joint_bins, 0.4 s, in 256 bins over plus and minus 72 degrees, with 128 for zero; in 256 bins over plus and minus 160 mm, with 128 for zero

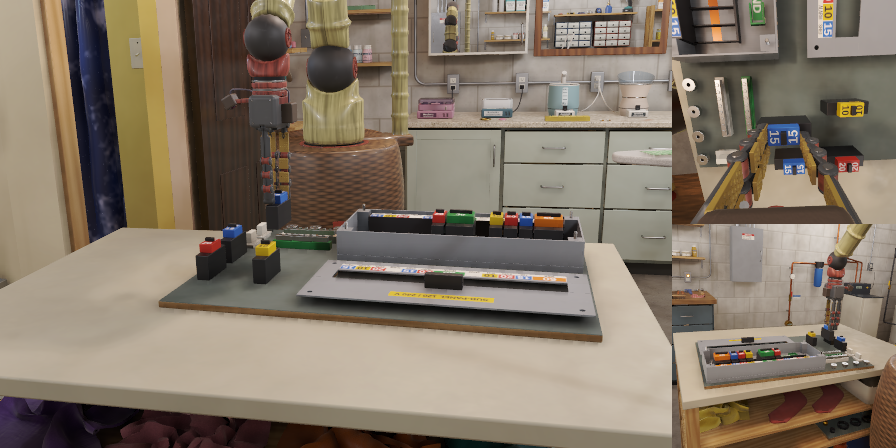R joints 19 13 30 94 0 42 -86, 552 -185 144, 1 -1 -100, 92 -39 1, 39. Torso joints 277. Camera 1852 -234 410, -96 12 -25, 13 99 -3

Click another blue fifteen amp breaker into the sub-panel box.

108 121 128 134 128 129 148 58 128
